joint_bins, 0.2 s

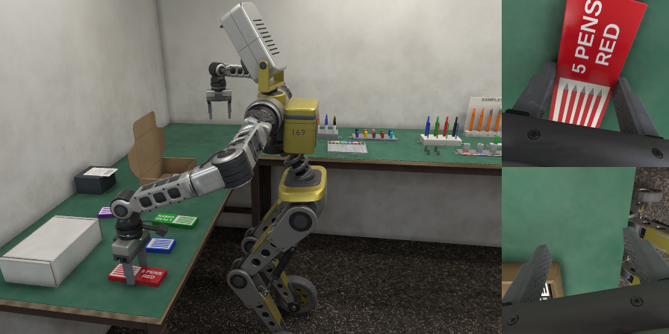R joints 121 73 -103 125 -73 99 -53, 329 -289 984, 0 0 -100, -97 -26 0, 74. L joints 111 94 -129 85 -90 71 -9, 316 581 777, 0 0 -100, 1 100 0, 57. Torso joints 337. Base. Camera -189 1341 1432, 21 -90 -38, -98 -22 -3

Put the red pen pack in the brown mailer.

128 128 128 128 128 128 128 172 129 129 131 129 127 131 128 125 128 128 128 128
